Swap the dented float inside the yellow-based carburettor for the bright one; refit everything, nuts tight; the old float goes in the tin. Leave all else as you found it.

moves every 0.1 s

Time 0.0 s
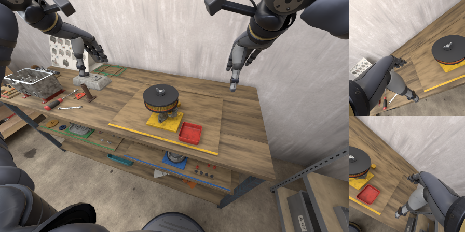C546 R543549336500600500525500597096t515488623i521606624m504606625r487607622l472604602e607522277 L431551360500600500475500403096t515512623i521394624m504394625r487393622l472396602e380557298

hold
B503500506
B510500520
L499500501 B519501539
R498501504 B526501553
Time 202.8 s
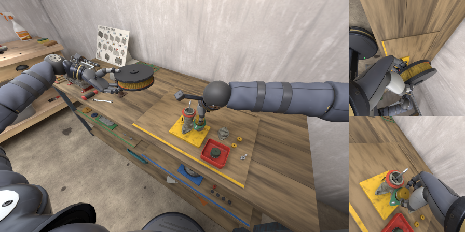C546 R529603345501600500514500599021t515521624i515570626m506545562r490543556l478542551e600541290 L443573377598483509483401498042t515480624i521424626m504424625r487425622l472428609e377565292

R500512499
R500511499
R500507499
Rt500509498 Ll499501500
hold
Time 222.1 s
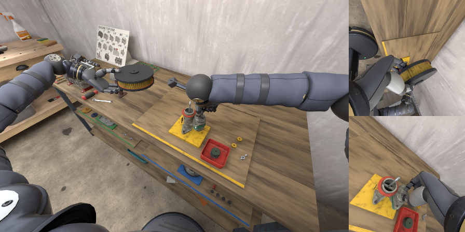C546 R529599345500600500557500582000t516536623i517558625m507545563r490543556l478541551e589538295 L443573377598484509484401498042t515481624i521424625m504424625r487425622l472428609e377565292

hold
hold
hold
Rt500511496
hold
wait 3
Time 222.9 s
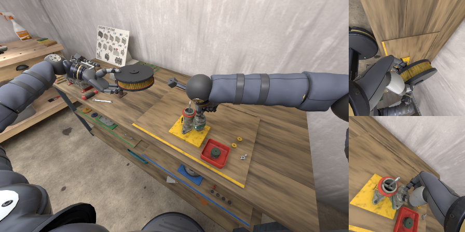C546 R529599345500600500557500582000t516536623i517558625m507545563r490543556l478541551e589538295 L443573377598484509484401498042t515481624i521424625m504424625r487425622l472428609e377565293

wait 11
Lt499478494
hold
hold
Lt499479495
hold
hold
hold
Lm500508499
hold
hold
Lm500508498
hold
hold
hold
hold
hold
hold
hold
hold
hold
Ri502483493
hold
hold
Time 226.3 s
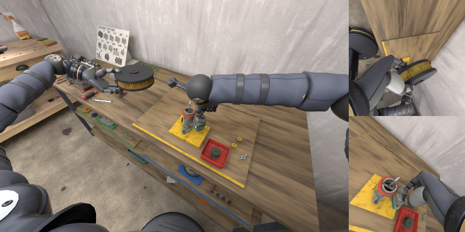C546 R529599345500600500557500582000t516536623i516558625m507545563r490543556l478541551e589538295 L443573377598484509484401498042t515481624i521424625m504424625r487425622l472428609e377565293

hold
hold
hold
hold
hold
hold
Lt498479495
hold
hold
hold
hold
hold
hold
hold
Rt500510497
hold
hold
hold
hold
hold
hold
hold
Lt499479495i499513498
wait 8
Lm501509498
hold
hold
hold
Li500513498m500508498
hold
hold
hold
Rt500510497i504482493 Lt498479495
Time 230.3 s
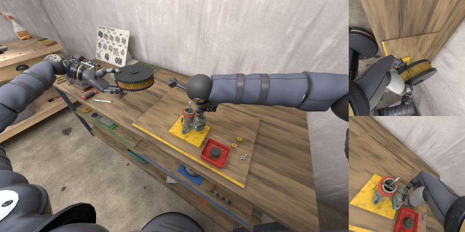C546 R529599345500600500557500582000t515536623i516558625m507545563r490543556l478541551e589538295 L443573377598484509484401498042t515481624i520424625m504424625r487425622l472428609e377565293

hold
hold
hold
Rt499513495i498485493
Ll500501500
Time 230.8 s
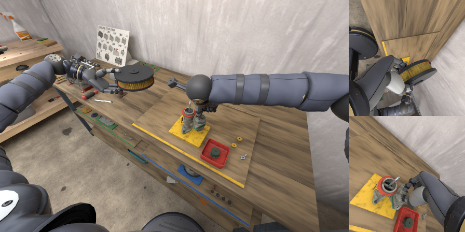C546 R529599345500600500558500582001t516534624i519555625m507545563r490543556l478541551e589538295 L443573377598484509484401498042t515481624i520424625m504424625r487425622l472428609e377565293

hold
Rt503515495i503487494
hold
hold
hold
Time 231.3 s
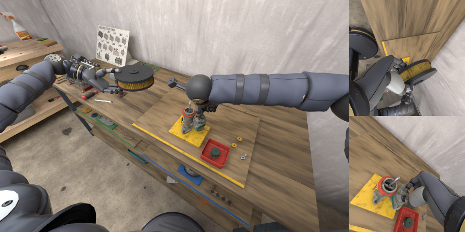C546 R529599345500600500557500582002t515533624i518555624m507545563r490543556l478541551e589538295 L443573377598484509484401498042t515481624i520424625m504424625r487425622l472428609e377565293

hold
hold
Lm501509498
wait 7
Rt503515495
hold
hold
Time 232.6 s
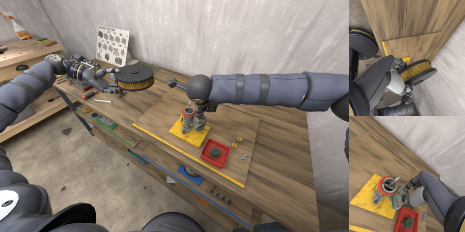C546 R529599345500600500557500582002t516533624i518555624m507545563r490543556l478541551e589538295 L443573377598484509484401498042t515481624i520424625m504424625r487425622l472428609e377565293

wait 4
Li501512499
hold
Li500512498
Rt504515495
hold
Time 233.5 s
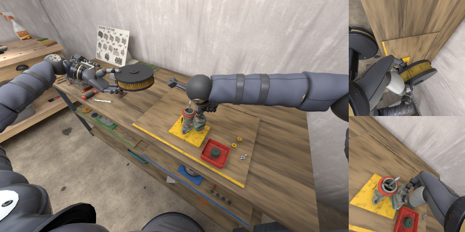C546 R529599345500600500557500582002t516533624i518555624m507545563r490543556l478541551e589538295 L443573377598484509484401498042t515481624i521424625m505424625r487425622l472428609e377565293

hold
Lt499479495
Ri500488495
hold
hold
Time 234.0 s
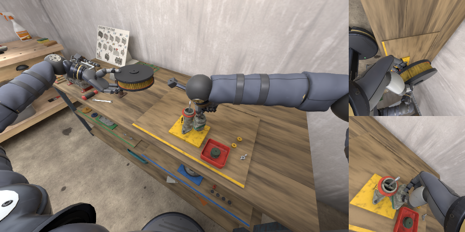C546 R529599345500600500557500582002t516533624i516555624m507545563r490543556l478541551e589538295 L443573377598484509484401498042t515481624i521424625m505424625r487425622l472428609e377565293

hold
hold
hold
hold
hold
hold
hold
hold
Lm500509498r500503500
hold
hold
Lr500504499
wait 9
R500501499500499500500
R500503499500497500500
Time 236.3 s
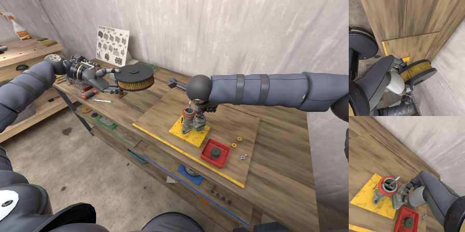C546 R529599345500600500556500583002t516533624i516555624m507545563r490543556l478541551e589538295 L443573377598484509484401498042t515481624i521424625m504424625r487425622l472428609e377565293

R501505499
R501505499t503516495
R500505499
R500505499
hold
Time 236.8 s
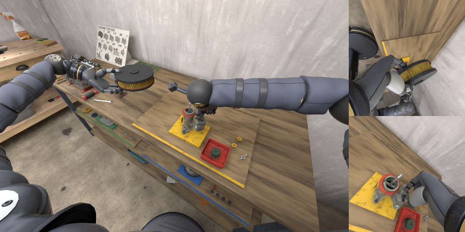C546 R529602345500600500555500583001t516534624i516556624m507545563r490543556l478541551e590540295 L443573377598484509484401498042t515481624i521424625m504424625r487425622l472428609e377565293

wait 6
Lt500479495
hold
hold
Lr501503500
Lt499479495
hold
Rt502514495 Lr500504499
hold
hold
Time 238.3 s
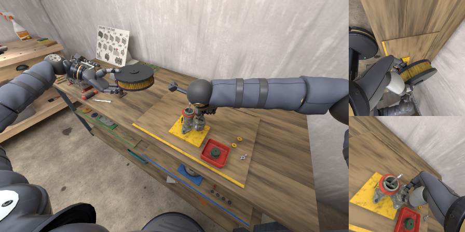C546 R529602345500600500555500583001t516534624i516556624m507545563r490543556l478541551e590540295 L443573377598484509484401498042t515481624i521424625m504424625r487425622l472428609e377565293

hold
hold
hold
Ll501501500
hold
hold
Ll500501500
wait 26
Ll500501500
hold
hold
hold
hold
hold
hold
hold
hold
Rt501510497i502492497
Rt500502499i500498499 Lt498479495
Rt500499500i500501500
Rt500497500i499502500
Rt500497500i499503500
Rt500495500i499506500m500500501r500500501l500500501
Rt500490501i499512501m500498504r500500503l500499503
Rt500489501i499513501m500499507r500499503
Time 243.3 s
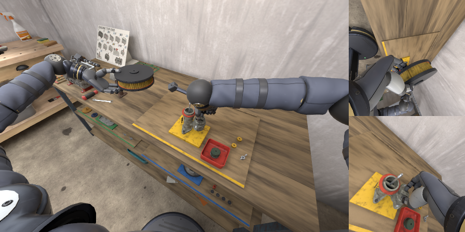C546 R529602345500600500555500583011t515528624i515564624m507544564r490542557l478541552e590540295 L443573377598484509484401498042t515481624i521424625m504424625r487425622l472428610e377565293

Rt500490501i500512501m500500505r500498507l501498505
Rt500497500i500505500m500500506l500500503 Lt499479495
Rt500501500i500499500m499500505r500500504l500500503
Rt500503500i500497500r500500502l500500502
R501497499500499500500m500500502r500500502
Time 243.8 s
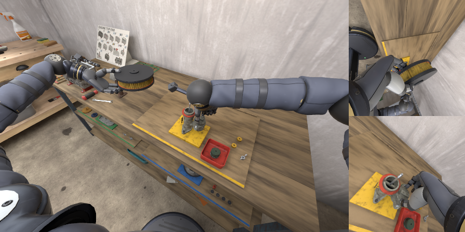C546 R529602345500600500555500583021t515522624i515572625m506543573r490541564l478540557e590540295 L443573377598484509484401498042t515481624i521424625m504424625r487425622l472428610e377565293

R503488498500498500500i500498500l500500501
R506483497500494500500l501500501
R514487493500485500500
R521494490500477500500e538496477
R525498489500473500500l500499501e545501471
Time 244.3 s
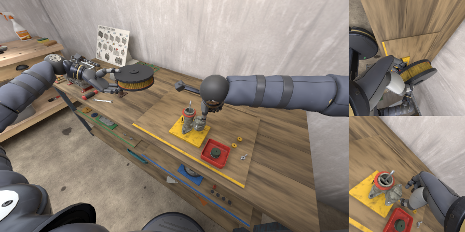C546 R533597343501600500541500591019t515523625i515571625m507543574r490541566l479540559e600538289 L443573377598484509484401498042t515481624i521424625m504424625r487425622l472428610e378565293

R526499488500472500500e544505468
R525499488500472501500e542506465
R525500488500472501500e538506463
R525500488500471500500
R526500488500471500500
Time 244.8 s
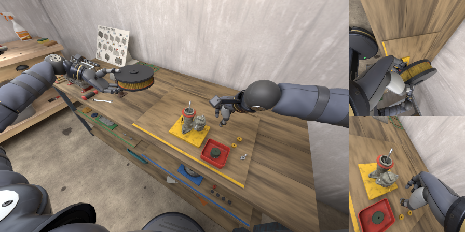C546 R546597337500600500491500600019t515523625i515571625m507543574r490541566l479539560e620541270 L443573377598484509484401498042t515481624i521424625m504424625r487425622l472428610e377565293

R526500488500472500500
R526500488500472500500
R525500489500472500500
R524500489500472500500
R522503490500471500500
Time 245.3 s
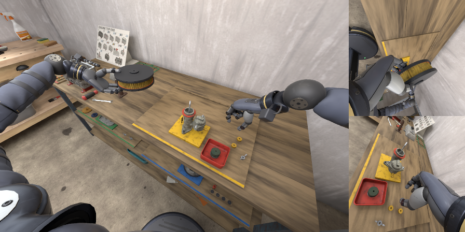C546 R559597331500600500443500582019t515523625i515571625m507543574r490541566l479539560e631546254 L443573377598484509484401498042t515481624i521424625m504424625r487425622l472428610e377565293

R520509491500473500500
R517521492500480500500e504511492
R514532493500488500500
R508541496500494500500
R503543498 L500498499
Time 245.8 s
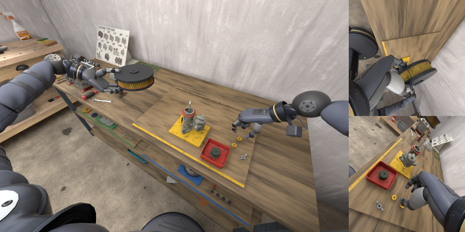C546 R569607327500600500418500557019t515523625i515571625m507543574r490541566l479539560e633553249 L443573377598484509484401498042t515481624i521424625m504424625r487425622l472428610e377565293

R500536499
R500524499
R500511499
hold
hold
